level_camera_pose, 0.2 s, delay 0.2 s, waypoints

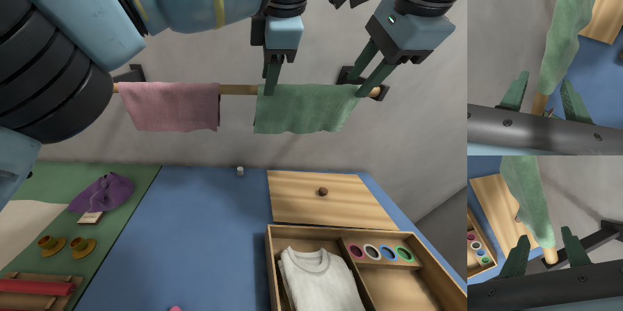R 264 80 354, 2 91 42, 5 -42 91, 46. L 75 80 367, 2 91 41, -4 41 -91, 47. Base. Head 0 38. Camera 481, 0 61 79, 100 0 0
R566520339502591542505458591046 L519520342502591541496541409047 B500500500 E500500

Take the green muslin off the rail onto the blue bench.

R566522340502592539505461592043 L519523343502592539496539408044
